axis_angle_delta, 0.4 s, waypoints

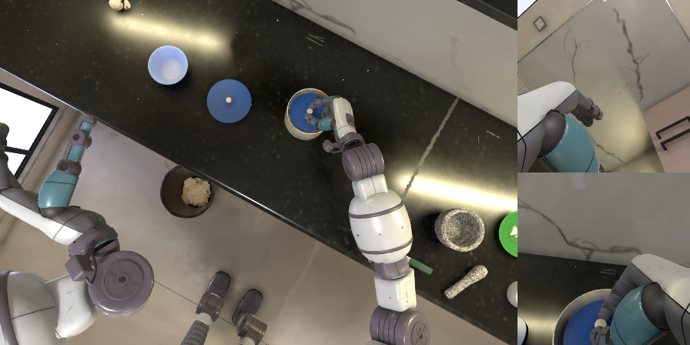R 880 125 112, -7 62 -78, 99 14 2, 4, tips 24 41 153, 24 75 155, 9 56 79. L 516 463 662, 85 52 -6, 52 -85 10, 119, tips 21 13 152, 30 -130 154, 6 -130 154. Camera 589 143 1158, 5 3 -100, 48 -87 0

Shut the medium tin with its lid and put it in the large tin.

right position: 0.0 0.1 1.0; gripper: 0.7; thumb: 0.1 -0.2 0.0; index: 0.0 0.2 0.0; middle: 0.0 0.0 0.0
left position: 0.0 0.0 0.0
